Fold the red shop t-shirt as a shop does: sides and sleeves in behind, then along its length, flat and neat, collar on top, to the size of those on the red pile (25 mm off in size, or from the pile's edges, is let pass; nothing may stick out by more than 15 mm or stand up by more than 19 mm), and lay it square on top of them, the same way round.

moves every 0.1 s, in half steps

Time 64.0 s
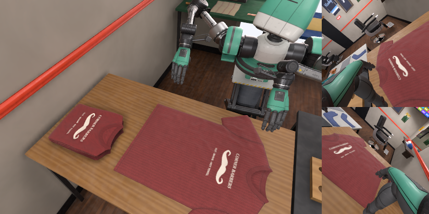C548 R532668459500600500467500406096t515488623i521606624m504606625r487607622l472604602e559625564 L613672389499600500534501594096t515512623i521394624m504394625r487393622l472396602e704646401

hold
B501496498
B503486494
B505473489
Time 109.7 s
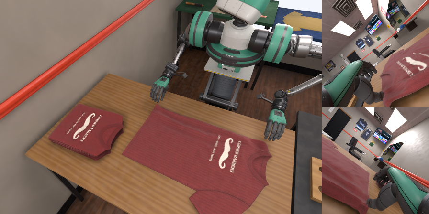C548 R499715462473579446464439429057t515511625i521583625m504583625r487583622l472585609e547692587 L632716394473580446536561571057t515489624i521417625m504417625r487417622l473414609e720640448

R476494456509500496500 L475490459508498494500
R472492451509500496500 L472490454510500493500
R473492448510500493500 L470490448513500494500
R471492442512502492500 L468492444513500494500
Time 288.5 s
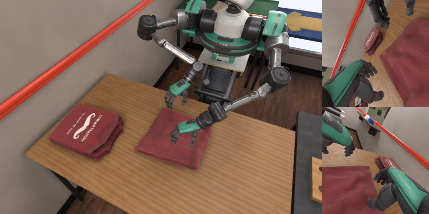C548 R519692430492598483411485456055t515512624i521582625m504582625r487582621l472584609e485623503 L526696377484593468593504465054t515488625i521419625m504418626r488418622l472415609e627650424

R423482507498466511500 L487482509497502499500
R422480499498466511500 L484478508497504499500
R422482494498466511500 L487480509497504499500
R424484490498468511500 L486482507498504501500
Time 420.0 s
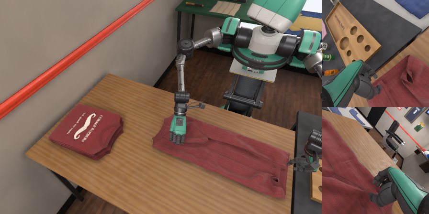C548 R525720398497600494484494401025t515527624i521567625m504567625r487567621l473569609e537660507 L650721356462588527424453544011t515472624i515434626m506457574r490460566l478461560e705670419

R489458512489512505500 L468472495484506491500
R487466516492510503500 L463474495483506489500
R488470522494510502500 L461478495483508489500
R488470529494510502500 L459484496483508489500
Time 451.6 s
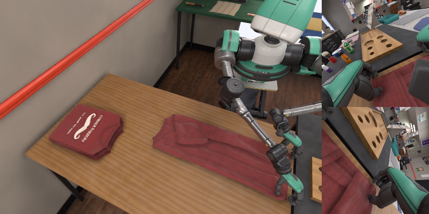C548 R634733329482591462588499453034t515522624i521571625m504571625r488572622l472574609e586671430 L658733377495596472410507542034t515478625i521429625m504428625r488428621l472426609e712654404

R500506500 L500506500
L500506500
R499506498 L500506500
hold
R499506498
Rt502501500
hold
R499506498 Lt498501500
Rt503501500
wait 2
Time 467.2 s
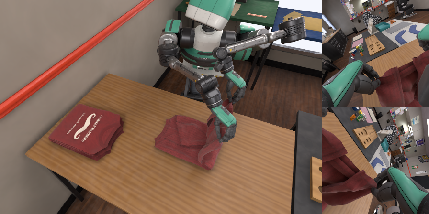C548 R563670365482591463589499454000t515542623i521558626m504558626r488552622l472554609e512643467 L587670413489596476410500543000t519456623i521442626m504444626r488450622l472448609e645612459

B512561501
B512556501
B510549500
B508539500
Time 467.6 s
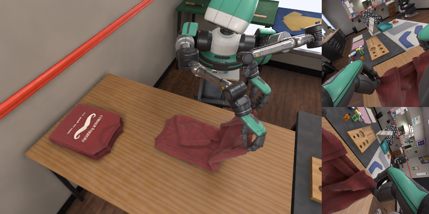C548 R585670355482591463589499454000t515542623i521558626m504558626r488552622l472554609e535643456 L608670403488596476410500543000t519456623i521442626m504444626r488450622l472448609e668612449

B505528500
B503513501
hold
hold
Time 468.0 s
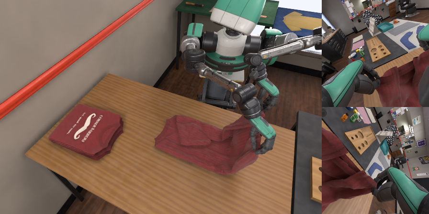C548 R590670353482591463589499455000t515542623i521558626m504558626r488552622l472554609e542643453 L613670401489596476410500543000t519456623i521442626m504444626r488450622l472448609e675612446

hold
hold
hold
hold
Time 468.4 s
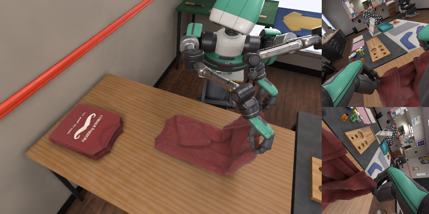C548 R590670353482591463589499455000t515542623i521558626m504558626r488552622l472554609e541643453 L613670401489596476410500543000t519456623i521442626m504444626r488450622l472448609e674612446

hold
hold
hold
hold
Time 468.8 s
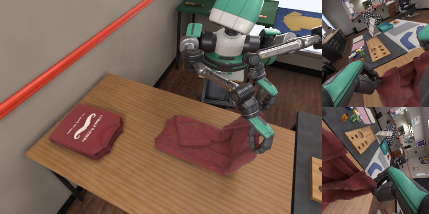C548 R589670353483591463589498455000t515542623i521558626m504558626r488552622l472554609e541643453 L612670401489596476410500543000t519456623i521442626m504444626r488450622l472448609e674612446

hold
hold
B499495500
B497484500
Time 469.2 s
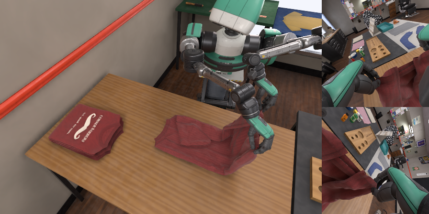C548 R589670353482591463589499455000t515542623i521558626m504558626r488552622l472554609e541643454 L612670401488596476410500543000t519456623i521442626m504444626r488450622l472448609e674612446

B494471500
B492460500
B490453500
B490449500
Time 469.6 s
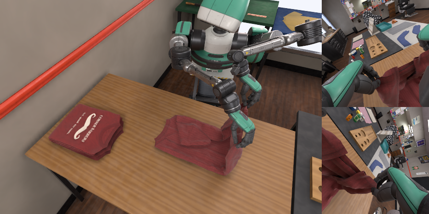C548 R572670361482591463589499455000t515542623i521558626m504558626r488552622l472554609e527643460 L595670409489596476410500543000t519456623i521442626m504444626r488450622l472448609e660612453

B490450501
B491455501
B492464500
B495475500
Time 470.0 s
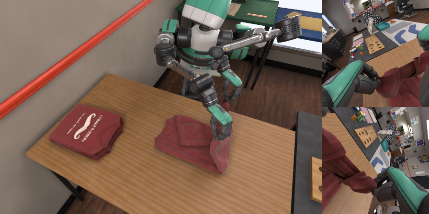C548 R555670368483591463589498455000t515542623i521558626m504558626r488552622l472554609e509643468 L578670417489596476410501543000t519456623i521442626m504444626r488450622l472448609e642612461

B498488500
hold
hold
hold
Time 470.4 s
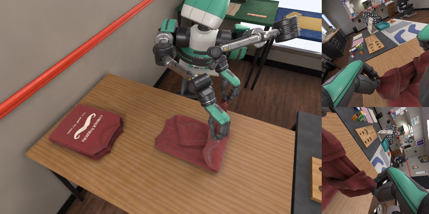C548 R555670368482591463589499455000t515542623i521558626m504558626r488552622l472554609e506643469 L578670417489596476409500543000t519456623i521442626m504444626r488450622l472448609e640612462

hold
hold
hold
hold
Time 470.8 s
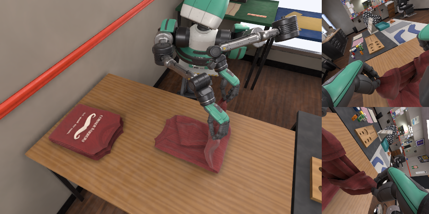C548 R554670369483591463589498455000t515542623i521558626m504558626r488552622l472554609e506643469 L577670417489596476410500543000t519456623i521442626m504444626r488450622l472448609e640612462

hold
hold
hold
hold
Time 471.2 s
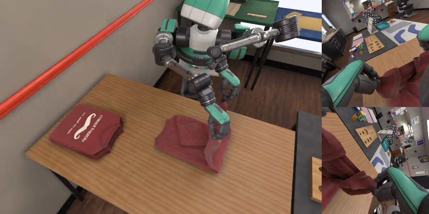C548 R555670369483591463589499455000t515542623i521558626m504558626r488552622l472554609e507643469 L578670417489596476410500543000t519456623i521442626m504444626r488450622l472448609e640612462

hold
hold
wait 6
R495506503 L495506503
R487512506 L488514508
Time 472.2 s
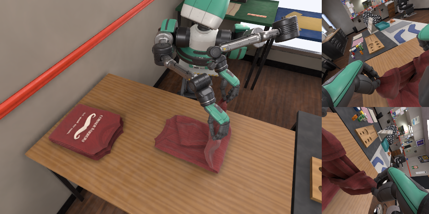C548 R554671369482591463589499455000t515542623i521558626m504558626r488552622l472554609e506643469 L577671418489596476410500543000t519456623i521442626m504444626r488450622l472448609e639612462

R482518509 L482518509
R481522510 L481520510
R481526510 L481524510
R479526512 L480526513
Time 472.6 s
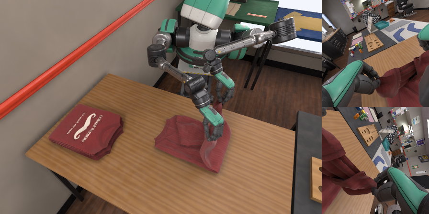C548 R550676371482591463589499455000t515542623i521558626m504558626r488552622l472554609e498645470 L573676420489596476410500543000t519456623i521442626m504444626r488450622l472448609e636613460

R477526513 L477528513
R476528514 L476530514
R474530512 L476530514
R473532513 L476530514
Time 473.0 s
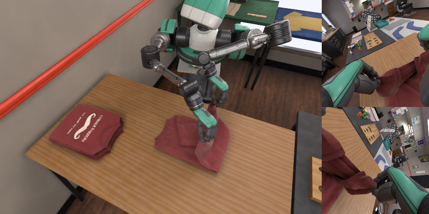C548 R545682374482591463589499455000t515542623i521558626m504558626r488552622l472554609e490648471 L568682422489596476409500543000t519456623i521442626m504444626r488450622l472448609e630614458

R474534515 L476532514501502502500
R474532515 L474532515e470504494
R476530514e471506510 L474530515
R476530514 L476530514
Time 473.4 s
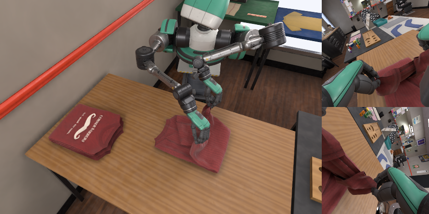C548 R539689376482591463589499455000t515542623i521558626m504558626r488552622l472554609e483651474 L562689425488596476410500543000t519456623i521442626m504444626r488450622l472448609e624615456

R477528513502502499500 L477528513
R479528512 L479528512
R479524512 L479526512
R481522510 L482522512
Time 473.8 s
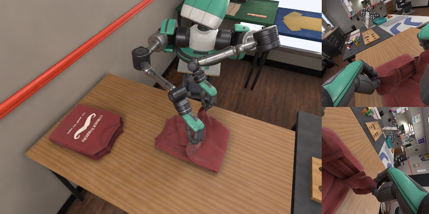C548 R535695379483591464589499454000t515542623i521558626m504558626r488552622l472554609e478653476 L558695427488597477410500543000t519456623i521442626m504444626r488450622l472448609e618618454

R484520508 L485518510
R486516507 L488516508
R492510506 L493510504
hold
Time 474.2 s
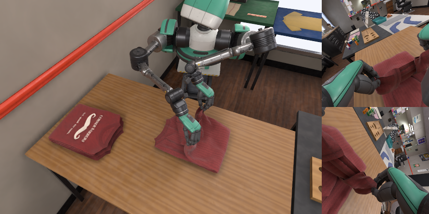C548 R532698380483592464589499454000t515542623i521558626m504558626r488552622l472554609e475655477 L556698428488596476410500543000t519456623i521442626m504444626r488450622l472448609e615620453

hold
hold
R503498501
R507498500498498501500 L504500499 B500500497
R515498497 L510500501498498501500 B500500494
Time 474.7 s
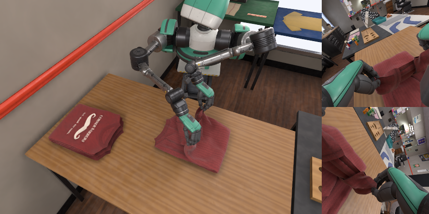C548 R532698380482591463589499454000t515542623i521558626m504558626r488552622l472554609e475655477 L556698428488596477410499544000t519456623i521442626m504444626r488450622l472448609e615620453

R521498496500496500500 L514498500498496501500 B500500491
R528498496500496500500 L521498498499494498500 B500500488
R534500494500494500500 L525500498501494497500 B500500485
R539500493500492500500 L528500498500494500500 B501500482
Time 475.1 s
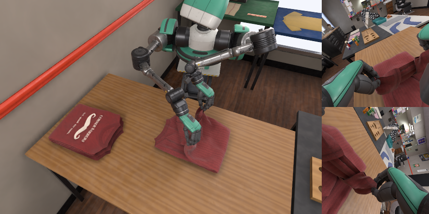C548 R533698380482591463589499454000t515542623i521558626m504558626r488552622l472554609e477655478 L556698429489596476410500543000t519456623i521442626m504444626r488450622l472448609e614619451

R545500492500492500500 L531498499500492500500e524492503 B501500480
R549498491500492500500 L532498498500492500500e513468520 B501500478
R551500493500492500500 L535500498500490500500e499444539 B500500478
R551498493499490498500 L538498499500490500500t498487495e497440545 B500500477
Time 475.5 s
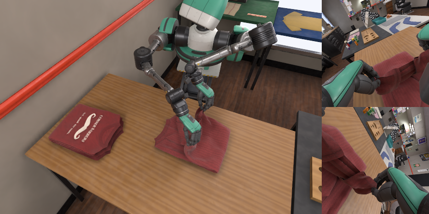C548 R532698380482591464589499454000t515542623i521558626m504558626r488552622l472554609e480656480 L556698428488596476410500543000t519456623i521442626m504444626r488450622l472448609e612613452

R551498493499490498500 L538498499499490498500e497450543 B500500477
R549498491500492500500 L535498498500492500500t499483493i499515494m500506497e501460538 B501500477
R548500490500492500500 L534498497502492499500e502468532 B501500478
R544498490500492500500 L531498496502492499500t498487494i499514495m501505497e503474527 B501500480
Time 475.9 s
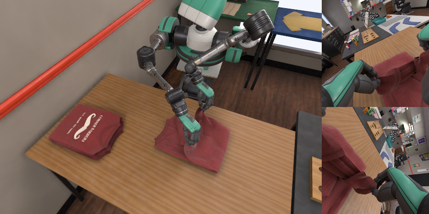C548 R532698380482591464589499454000t515542623i521558626m504558626r488552622l472554609e484656482 L555698428488596476410500544000t519455623i522441626m503445625r488450622l472448609e606604457

R539500493498492501500 L528500498500492500500t498489496i499513496m501504498e503480522 B500500482
R536498496498494501500 L524498501500494500500e505484518 B500500484
R529498497500496500500 L519498500499496498500i499513495e504488514 B500500487
R522500497 L516498499499496498500t498488495m500505498r500501500l500501500e502492511 B500500490
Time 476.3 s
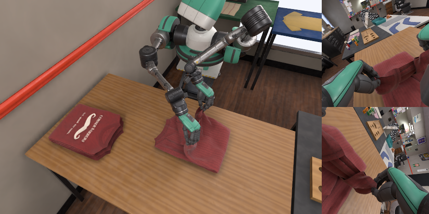C548 R532698380482591464588499453000t515542623i521558626m504558626r488552622l472554609e487657484 L555698429488596476410500544000t519456623i522441627m504444626r488450622l472448609e603601459

R514500496500498500500 L509500499i499513495e502494506 B500500494
L504498499e502496503
Le501498502
hold
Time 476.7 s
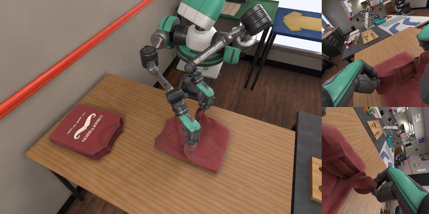C548 R532698380482591463588499453000t515542623i521558626m504558626r488552622l472554609e488657484 L555698429488596476410500544000t519456623i522441627m504444626r488451622l472449609e602600460

hold
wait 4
R495506503 L495506503502502499500
R490512507500498500500 L490512507502506499500e492512488
R486516507501496502500 L486516507502508496500e491516482
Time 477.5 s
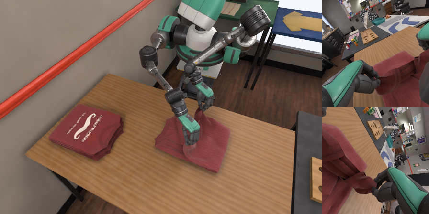C548 R531699381482591463589499454000t515542623i521558626m504558626r488552622l472554609e486658484 L554699429488597477411500546000t519456623i522441627m504444626r488451622l472449609e601601459

R484516508501496502500 L484516508502508496500e488520479
R484518508501496502500 L482518509502508496500e486522478
R482522509501496502500 L481522510502510496500e484522479
R479524512500496500500 L479524512503510498500e479522483
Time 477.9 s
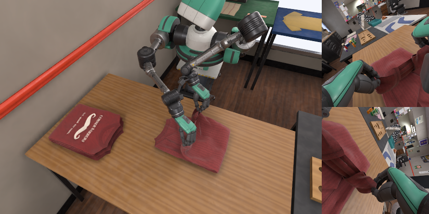C548 R527703382482591463590501456000t515542623i521558626m504558626r488552622l472554609e484660485 L551703431490597479414502551000t519456623i522441627m504444626r488451622l472449609e598606455

R477524513500496500500 L478524510503508498500e479524483
R477524513501496502500 L477524513503508498500e475522488
R477526513501496502500 L477526513502508496500e468518495
R477526513 L476526511502506499500e461506509
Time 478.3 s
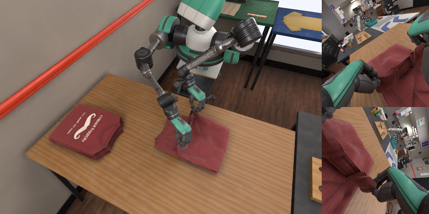C548 R523708385482591463591501459000t515543623i521558626m504558626r488552622l472554609e479662488 L546708433491598482417503556000t519456623i522441627m504444626r488451622l472449609e593610452

R476528514 L476528514500504500500e452500522
R476528514500498500500 L476526514500502500500e447494533
R474528512 L476526514e445496536
R476526511 L476526511e448498537
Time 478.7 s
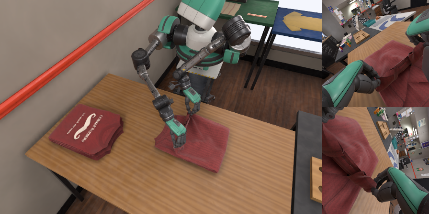C548 R517714387483591463592501460000t515543623i521558626m504558626r488552622l472554609e475666490 L541714436491598482418503557000t519456623i522441627m504444626r488451622l472449609e582609458

R477526513 L477528513e451502535
R477526513 L477526513e455506530
R479524512 L477524513e460508526
R478524510 L479524512e464512522
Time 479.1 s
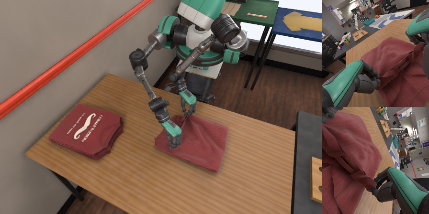C548 R513720390483591463592501460000t515543623i521558626m504558626r488552622l472554609e471668493 L536720438491598482418503557000t519456623i522441627m504444626r488451622l472449609e572610465

R481522510 L481522510e469514518
R482520509 L482520509e472514516
R484518508 L485518510e476512514
R486516507 L487516509e479512512
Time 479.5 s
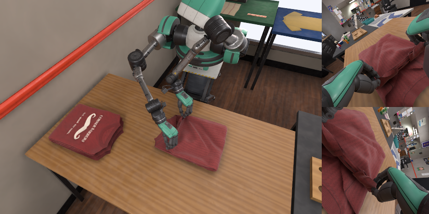C548 R509724391483591463592501460000t515543623i521558626m504558626r488552622l472554609e469671495 L532724440491598482418503557000t519456623i522441627m504444626r488451622l472449609e566613468

R488512508 L488514508e483510511
R493508504 L493508504
hold
R500498500
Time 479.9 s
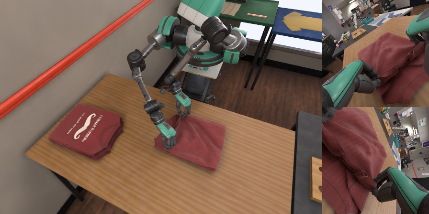C548 R507726392483591463592501460000t515543623i521558626m504558626r488552622l472554609e468672496 L530726441491598482418503558000t519456623i522441627m504444626r488451622l472449609e564615469

hold
hold
R497502502499500498500 L498502501
R494504502499498496500 L498504501
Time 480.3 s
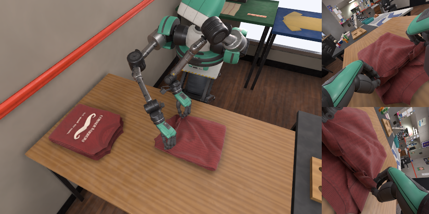C548 R507726392483591463592501460000t515543623i521558626m504558626r488552622l472554609e468672496 L530726441491598482418503558000t519456623i522441627m504444626r488451622l472449609e564615469

R491506504498496494500 L497506502
R489506505497496492500 L497506502
R488508508496496493500 L497508502
R487508506496498493500 L497508502e490506507
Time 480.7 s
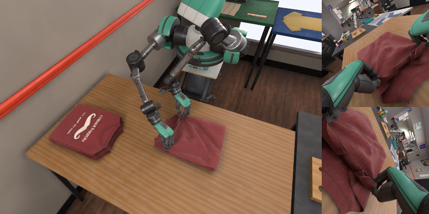C548 R505728393489591460593495463000t515543622i521558626m504558626r488552622l472554609e466675498 L530728441491598482418503557000t519456623i522441627m504444626r488451622l472449609e563616469

R489510505497496492500 L497508502e489504509
R489508505497496492500 L496506501500502500500
R490506507498496494500 L496506501
R492506506497498495500 L497506502
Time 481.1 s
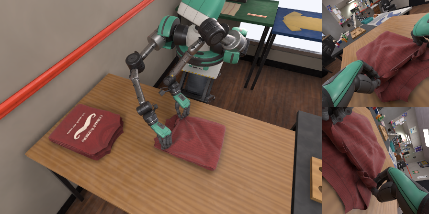C548 R503729394494591458593490465001t515543622i521558626m504558626r488552622l472554609e465678501 L529729441491598482419503558000t519456623i522441627m504444626r488451622l472449609e561617470

R491504504t501507497i499493497m500496498r500502500l500502500 L495504503t498493497i499510496m501503498r499497500l500497500
R492502506t500498500i499498499m500499499r500505500l500505500 L491502504t497501500i499505498m501501499r499494500l500495500
R489498505t500487502i500506500m500507500r500511500l500511500 L489500505t496512501i499496499m500494499r500486501l500489500
R487500506t500485502i500508500m500508500r500508499 L488500508502500499500t497516501i499492499m500490499r501490500l500487500
